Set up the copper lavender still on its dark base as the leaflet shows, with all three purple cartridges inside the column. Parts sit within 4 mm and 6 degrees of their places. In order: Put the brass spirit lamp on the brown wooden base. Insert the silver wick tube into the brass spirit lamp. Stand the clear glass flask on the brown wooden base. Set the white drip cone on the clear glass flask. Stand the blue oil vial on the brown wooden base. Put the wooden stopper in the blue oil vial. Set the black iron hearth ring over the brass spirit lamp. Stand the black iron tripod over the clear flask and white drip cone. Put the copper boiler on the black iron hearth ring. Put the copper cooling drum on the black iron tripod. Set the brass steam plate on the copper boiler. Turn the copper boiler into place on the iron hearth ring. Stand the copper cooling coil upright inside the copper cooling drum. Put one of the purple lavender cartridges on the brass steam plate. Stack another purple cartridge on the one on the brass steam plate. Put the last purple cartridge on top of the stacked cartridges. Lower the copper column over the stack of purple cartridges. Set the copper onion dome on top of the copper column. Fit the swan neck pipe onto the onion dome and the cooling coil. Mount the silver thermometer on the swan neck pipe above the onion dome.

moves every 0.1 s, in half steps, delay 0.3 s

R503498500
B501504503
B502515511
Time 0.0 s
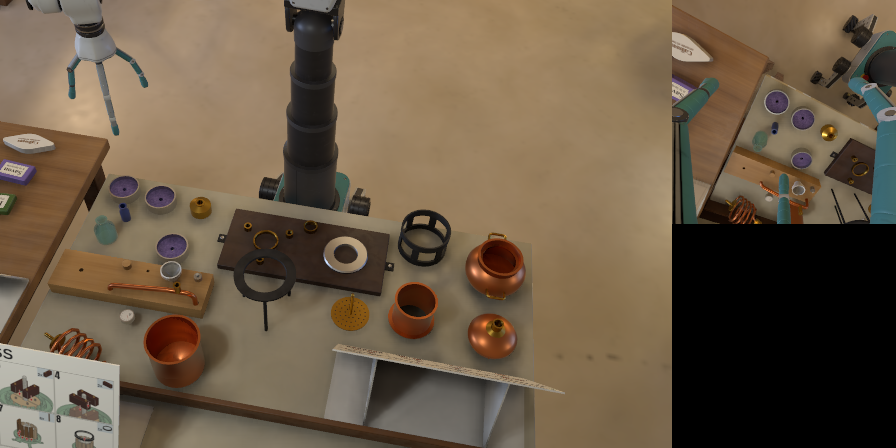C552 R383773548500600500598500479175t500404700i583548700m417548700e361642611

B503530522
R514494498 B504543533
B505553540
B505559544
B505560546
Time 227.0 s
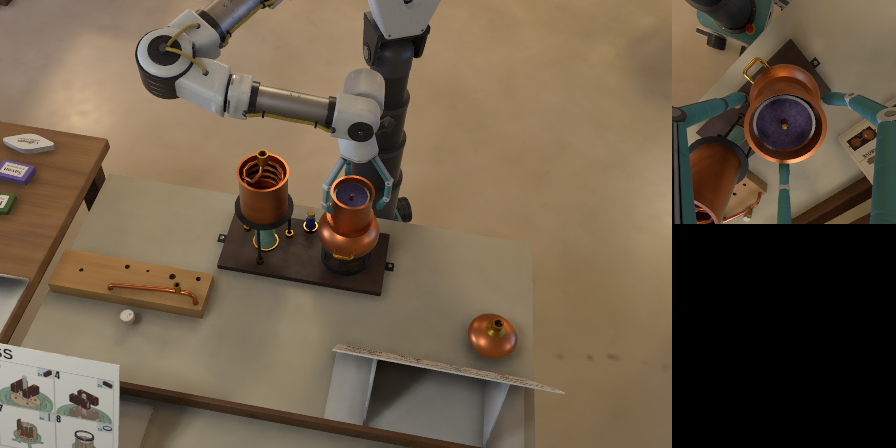C552 R525781490501600500516500401111t500438700i553531699m446531699e438693489

R501464501t500503500i497498500m503498500
R504438502t500508500i492495500m507495500
R513420496499502501500t500512500i489493500m511494500
R539420480t500512500i489493500m511494500
R569434460500504500500t500512500i490494500m511494500
R598466441500506500500t500512500i490494500m510494500
R615498430t500512500i490494500m510494500
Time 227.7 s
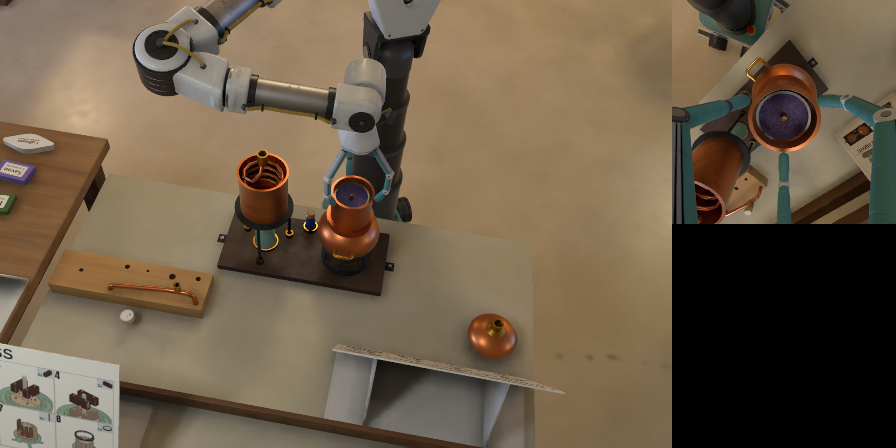C552 R526771489501600499515499401089t500449700i544525699m456526699e439690487

R622526426500506500500t500512500i490494500m510494500
R622544426500506500500t500501500i499500500m501499500e613530445
R621556427500506500500t500508498i491495498m509495498
R620562429500506500500t500503500i498499500m502499500
R617566429497506500500t500504501i497498501m503498501
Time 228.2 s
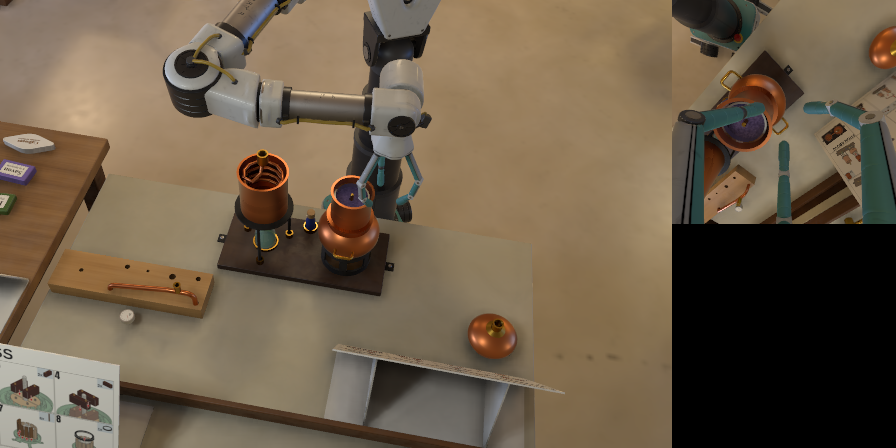C552 R543767478500600500512500401054t500467700i529517699m470517699e455693476

R615568430497506500500t500505499i494496499m506496499
R615570430497506500500t500515495i481489494m519489494
R615570430499506499500t500499500i501501500m500500501
R615572430497506497500i508505503m493504503
R614572431497506497500m490506503
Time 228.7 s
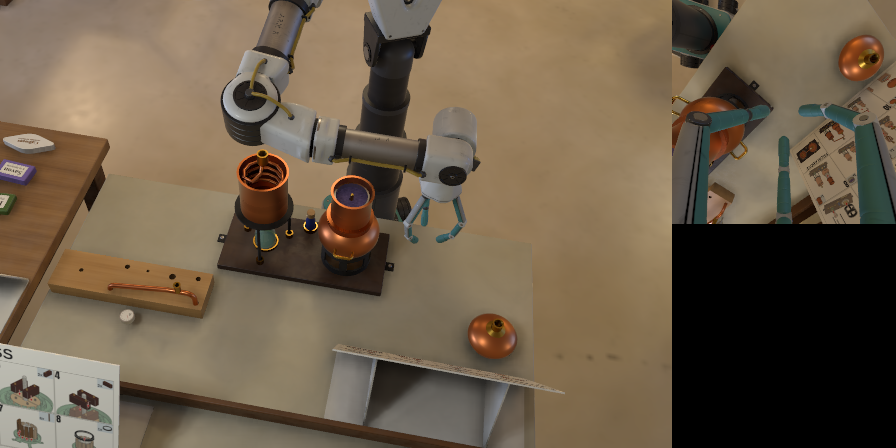C552 R566780463499600501508501400040t500474699i523513699m477513699e479700468

R614572431497506497500
R611568431499506499500
R604562435
R592556443497504500500
R576546456496504498500
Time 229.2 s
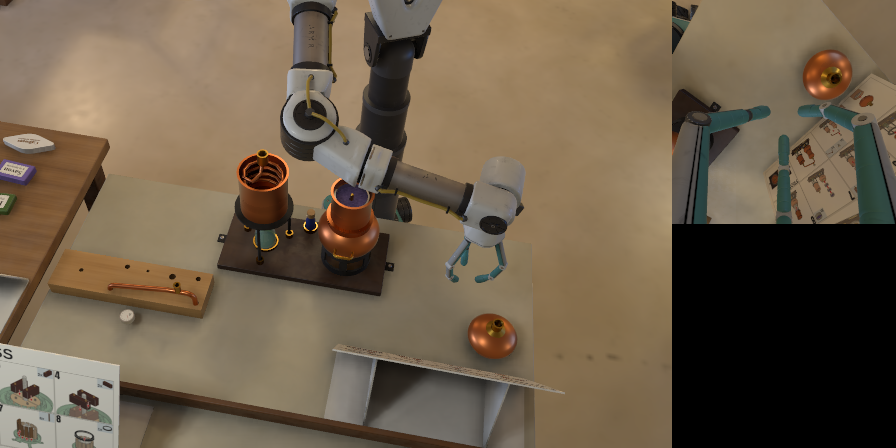C552 R591796447500600501503501400041t500473699i524514700m476514700e509707468

R559536466
R536522480
hold
R506502497
hold
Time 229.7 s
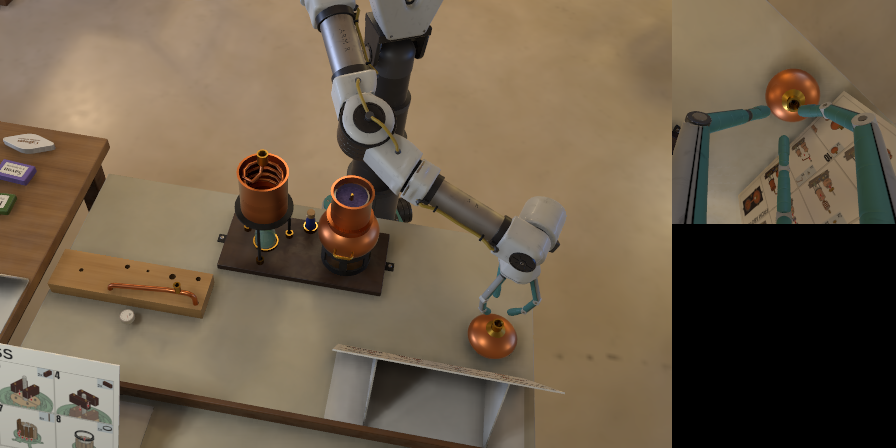C552 R607806437499600501500501400041t500473699i524514700m476514700e530710473

hold
hold
R501516501
R501534501
R501554501
R501562501
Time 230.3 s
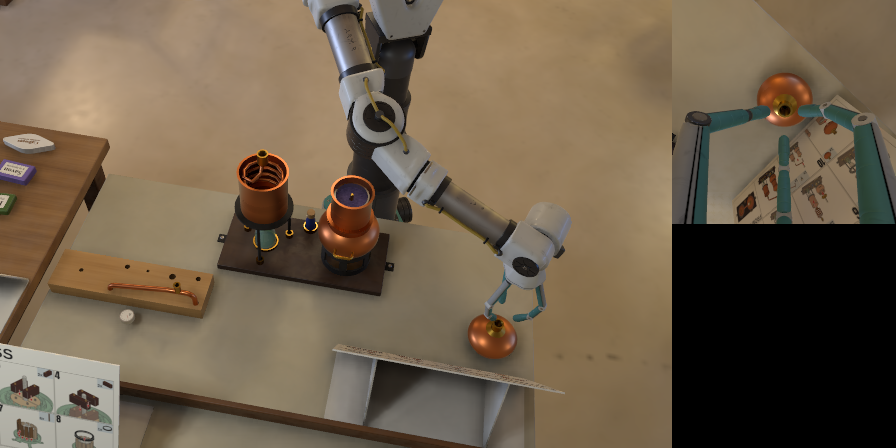C552 R609807436500600500500500400041t500473699i524514700m476514700e531710473

R501562501
R500552503
R500532503
R500516503
hold
